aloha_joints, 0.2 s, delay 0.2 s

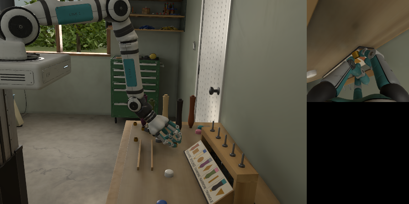R joints -34 71 99 50 -40 -10, 614 228 913, 71 -11 -69, 68 -11 72, 38, tips 0 28 100, 17 -5 148, 16 22 146, -16 22 146, -16 -6 148. Torso joints 938. Base. Camera 494 -889 1418, 1 96 -27, 100 -1 3
[-0.595, 1.245, 1.732, 0.876, -0.694, -0.169, 0.24, 0.000, 0.028, 0.100, 0.017, -0.005, 0.148, 0.016, 0.022, 0.146, -0.016, 0.022, 0.146, -0.016, -0.006, 0.148, 0.938, 0.000, 0.000, 0.000]

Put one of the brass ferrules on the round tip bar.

[-0.415, 1.068, 1.781, 0.709, -0.564, -0.260, 0.24, 0.000, 0.028, 0.101, 0.010, -0.005, 0.145, 0.016, 0.021, 0.146, -0.016, 0.021, 0.146, -0.010, -0.006, 0.145, 0.938, 0.000, 0.000, 0.000]
